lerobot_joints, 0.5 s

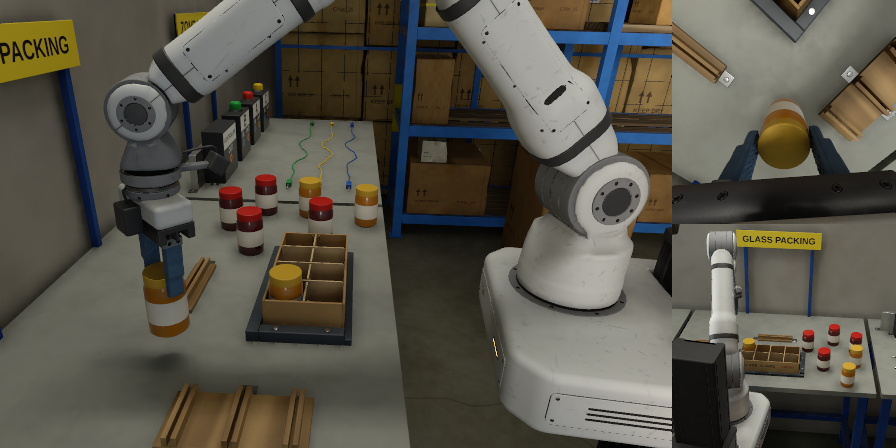R joints -17 36 91 0 53 -35, 621 171 142, 1 0 -100, -79 61 -1, 53. Torso joints 503. Base. Camera 313 702 479, 13 -90 -41, -99 -16 2
{"j1.pos": -17.0, "j2.pos": 35.6, "j3.pos": 91.2, "j4.pos": -0.2, "j5.pos": 52.5, "j6.pos": -35.0, "grip.pos": 48, "t1.pos": 502.8, "forward.pos": 0.0, "left.pos": 0.0, "turn_left.pos": 0.0}

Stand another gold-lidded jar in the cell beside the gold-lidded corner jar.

{"j1.pos": -8.3, "j2.pos": 21.6, "j3.pos": 107.2, "j4.pos": -0.3, "j5.pos": 50.7, "j6.pos": -43.5, "grip.pos": 38, "t1.pos": 502.8, "forward.pos": 0.2, "left.pos": 0.0, "turn_left.pos": 0.0}
